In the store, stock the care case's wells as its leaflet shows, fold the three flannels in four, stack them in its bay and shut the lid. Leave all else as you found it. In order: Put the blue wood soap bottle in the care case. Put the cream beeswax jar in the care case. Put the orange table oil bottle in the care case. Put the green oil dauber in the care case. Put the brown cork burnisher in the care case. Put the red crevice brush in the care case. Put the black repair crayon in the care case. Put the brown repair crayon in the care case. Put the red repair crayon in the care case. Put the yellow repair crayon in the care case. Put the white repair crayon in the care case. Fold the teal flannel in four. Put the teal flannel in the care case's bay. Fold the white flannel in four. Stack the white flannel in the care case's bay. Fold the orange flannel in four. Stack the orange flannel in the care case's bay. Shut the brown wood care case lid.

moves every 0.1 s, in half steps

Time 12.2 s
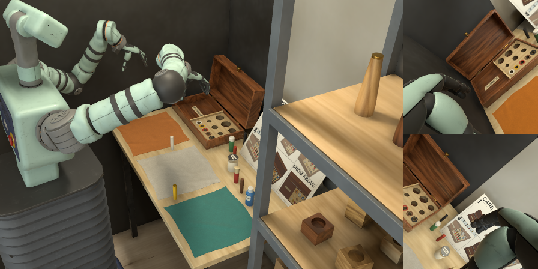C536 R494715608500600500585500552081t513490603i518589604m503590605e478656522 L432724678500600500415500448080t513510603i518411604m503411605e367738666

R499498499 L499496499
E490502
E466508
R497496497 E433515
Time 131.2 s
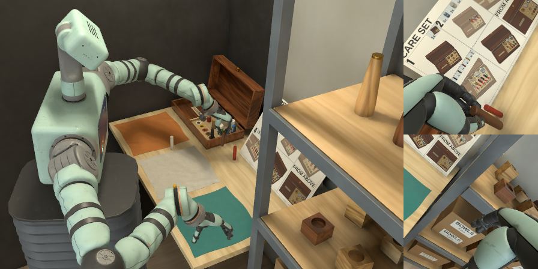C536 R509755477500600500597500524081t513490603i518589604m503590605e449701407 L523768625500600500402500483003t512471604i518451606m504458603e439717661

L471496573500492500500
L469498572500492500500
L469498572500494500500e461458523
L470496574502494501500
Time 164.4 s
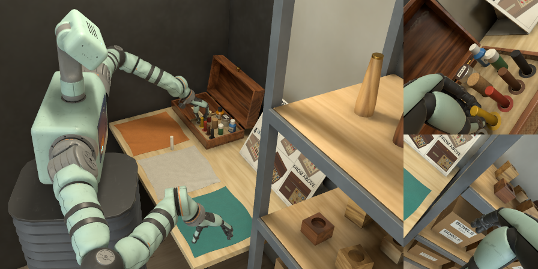C536 R509755477500600500597500524081t513490603i518589604m503590605e449701407 L502787677505600500403505475006t513472604i518450606m503457604e413708669

Lt500502500i501498500m500497500
Lt500502500i500498500m500497500
Lt500505500i500494500m500493501
Lt500504500i499496499m500492501
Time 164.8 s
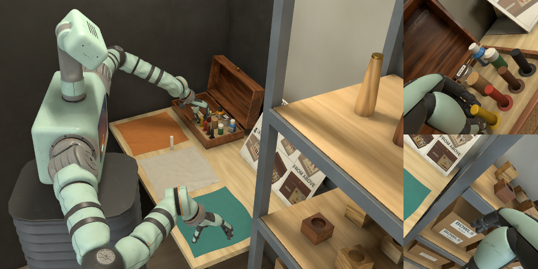C536 R509755477500600500597500524081t513490603i518589604m503590605e449701407 L502788678505600499403505475012t513475604i519447606m503453604e413708669

Lt500501500m500493501
Lm500495501
hold
Li500501500
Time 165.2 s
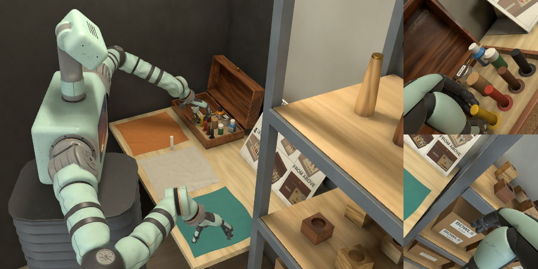C536 R509755477500600500597500524081t513490603i518589604m503590605e449701407 L502788678505600500403505475018t513476604i518445605m503446605e413708669

hold
hold
L498478499t500506500i500494500m500494500
L497460497t500507500i500492500m500492500
L487454487
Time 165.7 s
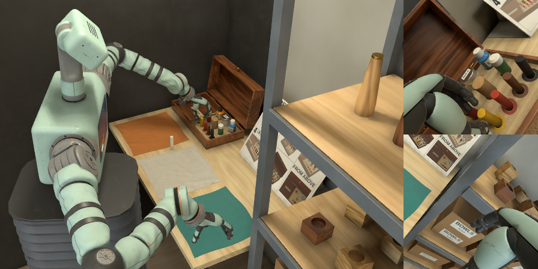C536 R509755477500600500597500524081t513490603i518589604m503590605e449701407 L501782677505600500403505475028t513481604i518440605m503440605e413705670

L475454475499500502500
L460470461499498502500m500499500
L451488452499496502500t500501500
L447494446
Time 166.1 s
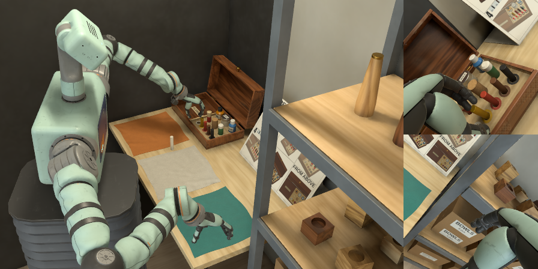C536 R509755477500600500597500524081t513490603i518589604m503590605e449701407 L492778668504600500404504473032t513483604i518438605m503438605e406697671

L445496445499498502500
L445498445499496504500
L447498446
L447498446499498502500
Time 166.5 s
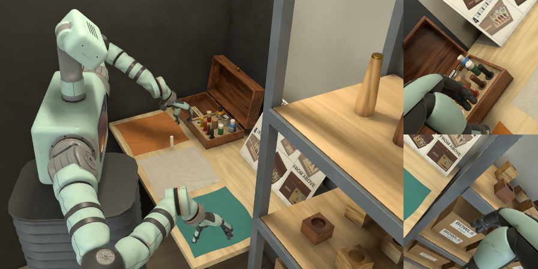C536 R509755477500600500597500524081t513490603i518589604m503590605e449701407 L481778656502600500404502471033t513483604i518438605m503438605e398696670

L447500446501496503500
L448506448
L452516454499498502500
L470534471e480536491
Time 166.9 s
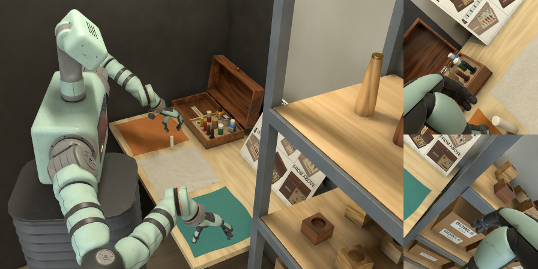C536 R509755477500600500597500524081t513490603i518589604m503590605e449701407 L470781646501600500405501468033t513483604i518438605m503438605e389701668

L487546487499500502500
L497542497
L500530500
L498514499
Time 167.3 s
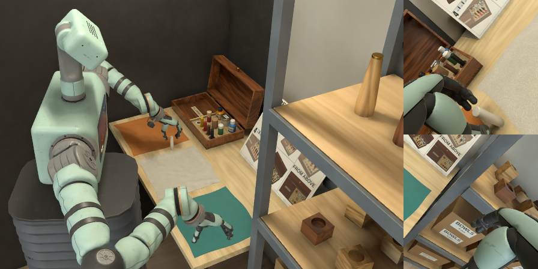C536 R509755477500600500597500524081t513490603i518589604m503590605e449701407 L470789645500600500405500468033t513483604i518438605m503438605e388710666

L498502499
hold
hold
hold
Lt500495500i500504500m500505500
